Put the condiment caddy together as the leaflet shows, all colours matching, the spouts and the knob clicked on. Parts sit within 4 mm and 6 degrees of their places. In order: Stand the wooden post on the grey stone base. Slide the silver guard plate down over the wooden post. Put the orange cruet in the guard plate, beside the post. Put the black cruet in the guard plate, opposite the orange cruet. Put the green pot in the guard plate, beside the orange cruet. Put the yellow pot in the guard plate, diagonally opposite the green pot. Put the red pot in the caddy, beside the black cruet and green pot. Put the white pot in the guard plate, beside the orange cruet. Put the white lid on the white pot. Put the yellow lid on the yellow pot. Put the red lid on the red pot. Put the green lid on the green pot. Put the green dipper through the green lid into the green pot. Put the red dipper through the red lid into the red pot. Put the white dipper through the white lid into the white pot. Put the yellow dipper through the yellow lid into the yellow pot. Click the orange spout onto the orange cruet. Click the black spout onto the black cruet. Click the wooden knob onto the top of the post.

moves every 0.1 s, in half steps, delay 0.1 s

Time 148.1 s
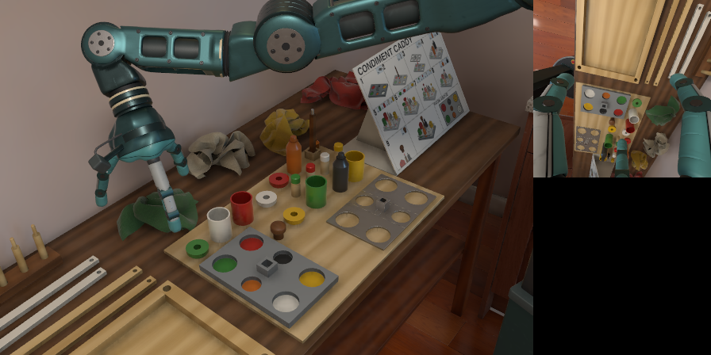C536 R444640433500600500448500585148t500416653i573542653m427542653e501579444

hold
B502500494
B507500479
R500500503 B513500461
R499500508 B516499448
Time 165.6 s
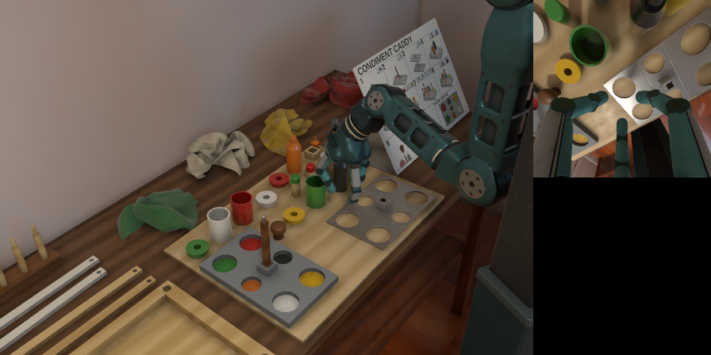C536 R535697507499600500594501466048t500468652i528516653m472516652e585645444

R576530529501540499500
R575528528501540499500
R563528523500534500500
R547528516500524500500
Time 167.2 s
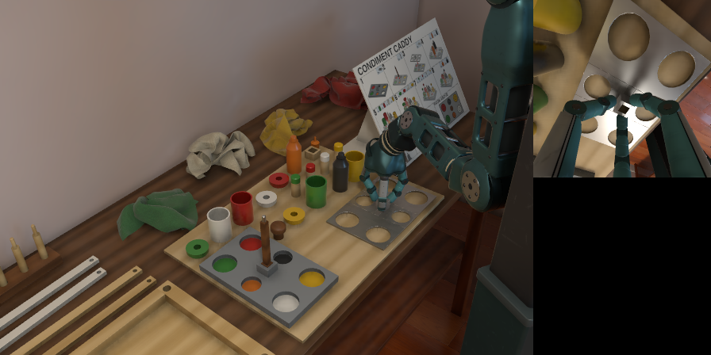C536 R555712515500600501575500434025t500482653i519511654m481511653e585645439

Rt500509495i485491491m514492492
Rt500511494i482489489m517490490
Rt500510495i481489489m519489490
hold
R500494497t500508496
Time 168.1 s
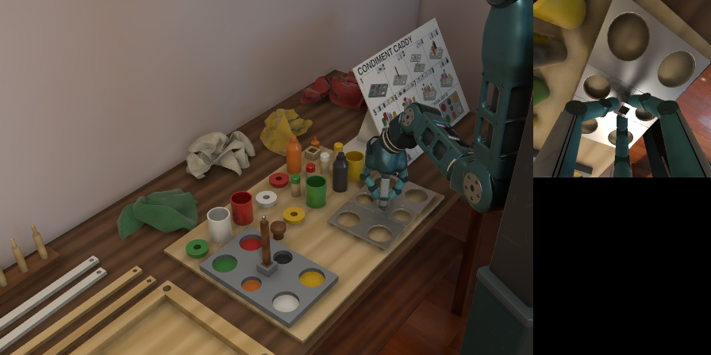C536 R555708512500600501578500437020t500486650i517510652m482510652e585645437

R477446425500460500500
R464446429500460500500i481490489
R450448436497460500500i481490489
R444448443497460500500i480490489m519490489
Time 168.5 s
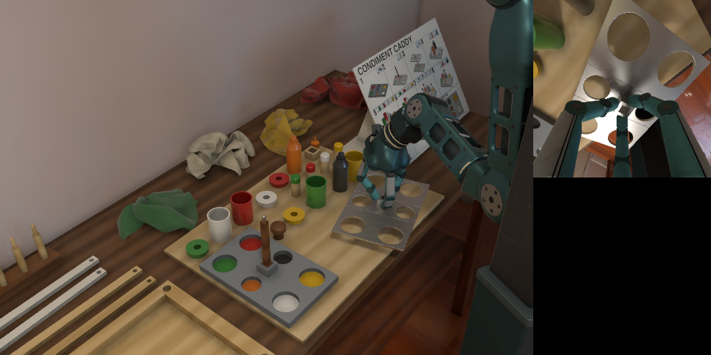C536 R551697498500600502591501459020t500486650i517510652m482510652e590643428

R437448448497460500500i480490489m519490489
R433448452499460501500i480490489m519490489
R430450455499460501500i480490489m519490489
R429450456499460501500i480490489m519490489
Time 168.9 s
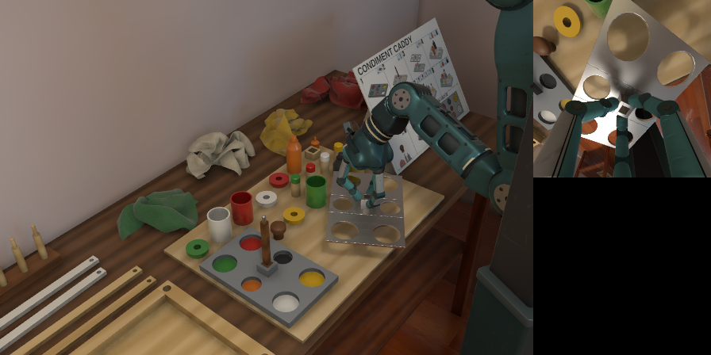C536 R539687487500600501599500487020t500486650i517510652m482510652e594643432

R426450459500460500500i480490489m519490489
R425450461500460500500i480490489m519490489
R423450465497460500500t500507497i480490489m519491490
R422450467497460500500i480490489m519491490
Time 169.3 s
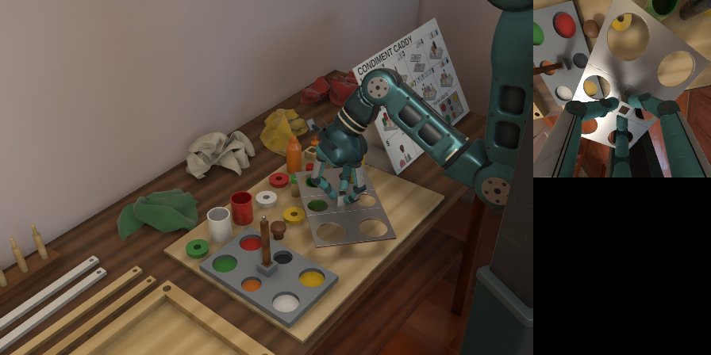C536 R524677478500600502599500515020t500486650i517510652m482510652e589645442

R424454468499460501500i480490489m519491489
R422458467499460501500i480491489m520491489
R424472468497460500500i480491489m520491489
R422486469497460500500i480491489m520491489
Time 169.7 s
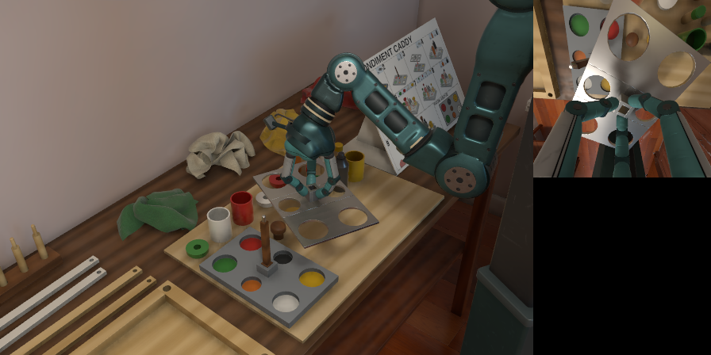C536 R508668471500600501590500543020t500486650i517510652m482510652e574645452

R424496471499460501500i480491489m520491489
R425500472499462501500i480491489m520491489
R440508477500468500500i480491489m520491489
R455514484500476500500i480491489m520491489
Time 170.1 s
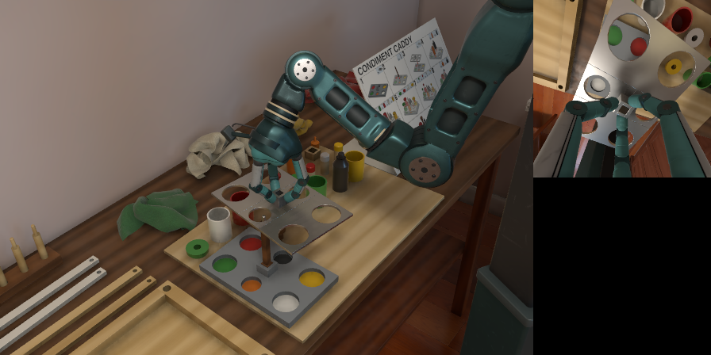C536 R492667465500600500575500567020t500486650i517510652m482510652e559642456

R477510493i480491489m520491489
R493500499500496503500i480491489m520491489
R503498500i480491489m520491489
R503498500i479491489m520491489
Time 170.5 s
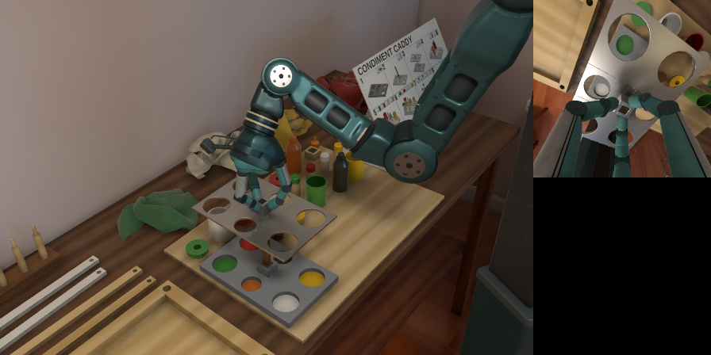C536 R486669463500600500567500574020t500486650i517510652m482510652e554640457

Ri479491489m520492489
Ri479491489m520492489
Ri479491489m520492489
Ri479491489m520492489
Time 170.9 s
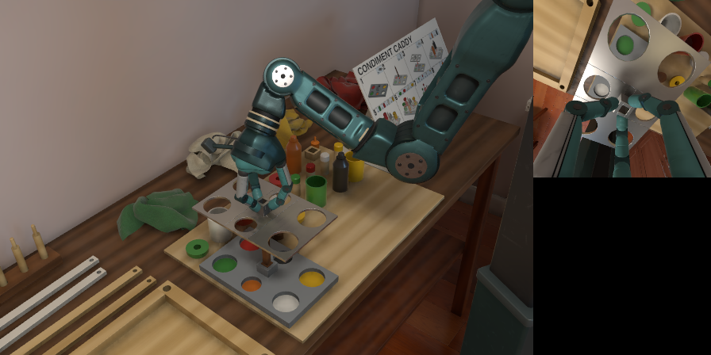C536 R486669463499600500567500575020t500486650i517510652m482510652e555640457

Ri479492489m520492489
Ri479492489m520492489
Ri479492489m520492489
R500502500i479492489m520492489
R499506501i479492489m521492489
R499510501i479492489m521492489
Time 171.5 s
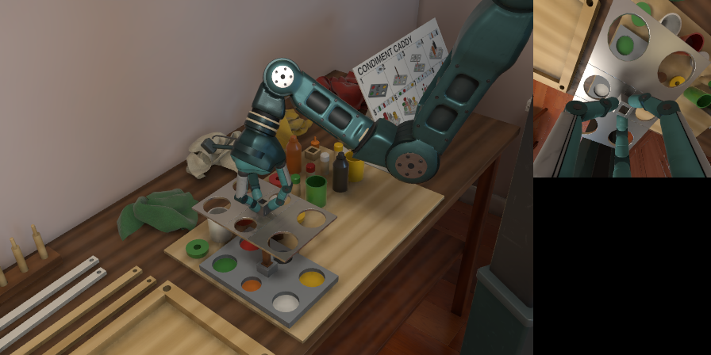C536 R486669463499600500567500574020t500486650i517510652m482510652e555640457

R500512500501500501500i479492489m521492489
R501512499i479492489m521492489
R501512499i479492489m521492489
R500512500i479492489m521492489
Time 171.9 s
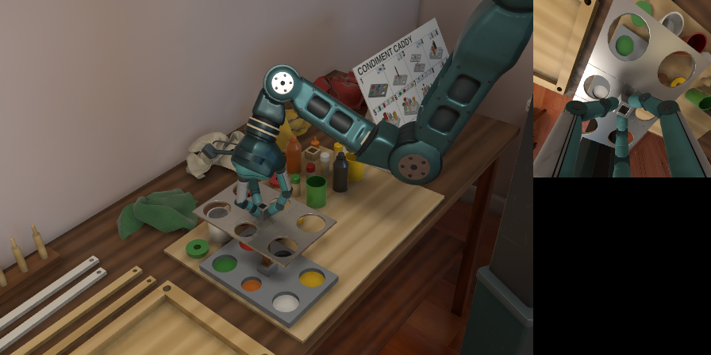C536 R486672463499600501567500574020t500486650i517510652m482510652e556641456

R500514500i479492489m521492489
R500520500i479492489m521493489
R501530499i479492489m521493489
R501544499i479492489m521493489
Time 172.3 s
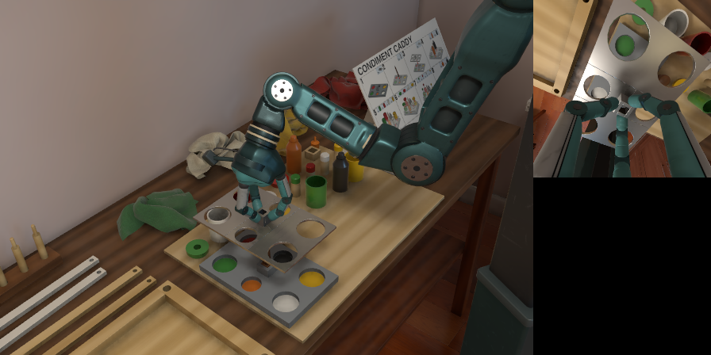C536 R486677463499600501567500574020t500486650i517510652m482510652e557641456

R501554501i479492489m521493489
R501558501i479492489m521493489
R500558500i479492489m521493489
R501558499i479492489m521493489
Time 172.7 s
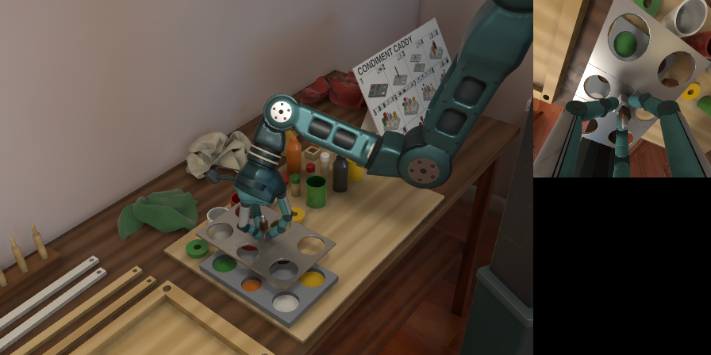C536 R486688463499600501567500574020t500486650i517510652m482510652e560642455

R500556500t500506497i478492489m521493489
R500544500i478493489m521493489
R500530500i478493489m521493489
R501520499i478493489m522493489
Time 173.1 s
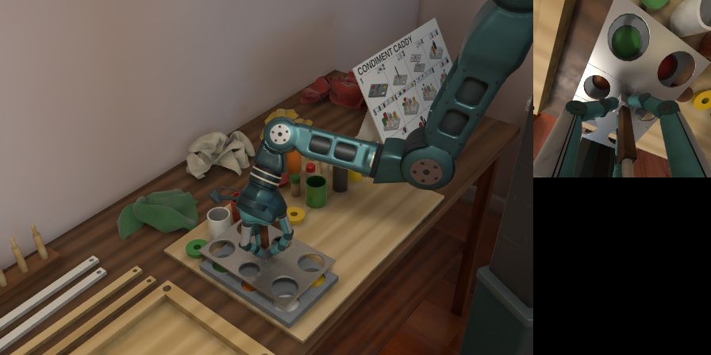C536 R486699463499600501567500574020t500486650i517510652m482510652e561642455

R501514499i478493489m522493489
R500508500i478493489m521493489
Ri478493488m522493488
R501500501i478493489m521493489
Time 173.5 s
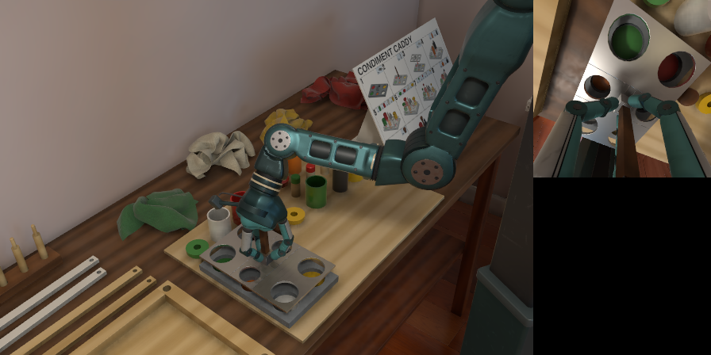C536 R486702463499600501567500574020t500486650i517510652m482510652e561642455

Ri478493488m521493489
Ri478493488m521493488
Ri478493488m521493488
Ri478493488m521493489
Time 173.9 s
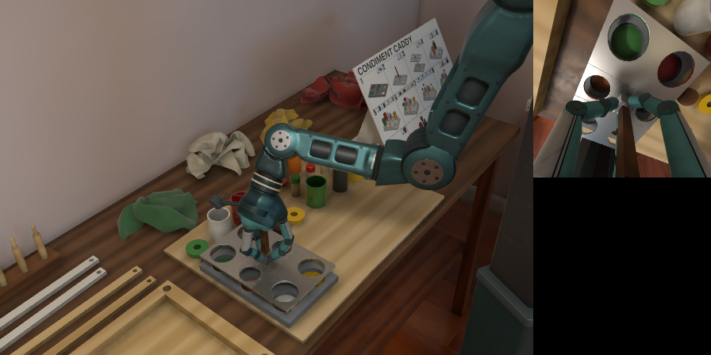C536 R486702463499600501567500574020t500486650i517510652m482510652e561642455

Ri478493489m521493489
R500502500t500504498i484494492m516494492
Rt500501499i494498498m506498498
R500500500t500499500i501500500m499500500
R500498500t500499500
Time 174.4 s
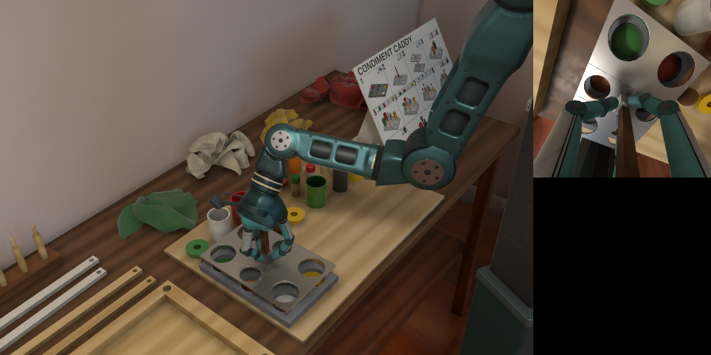C536 R486702463499600501567500574022t500485650i518510652m481511652e561642455

R500498500t500498500i501501499m499501499
R500498500t500497500i501501499m499501499
R500494500t500493501i505503500m495503500
R502476507500502500500t500486501i510506500m489506500
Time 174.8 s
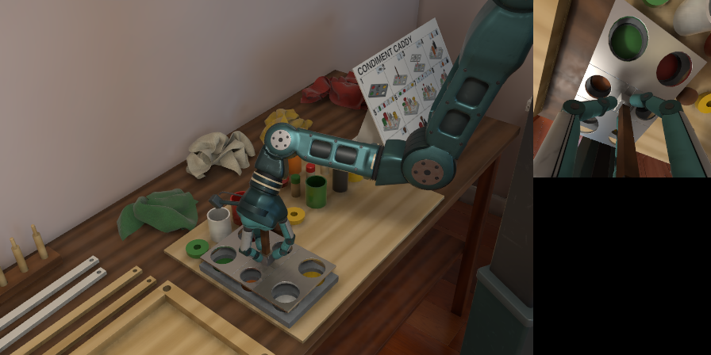C536 R486701463499600501567500574026t500482650i519511652m479512651e561643455

R504460520499508499500t500481502i514508501m486508501
R511462553499520499500t500485501i511506500
R518474587500530500500t500491501m495503501
R520484605500536500500m499501500
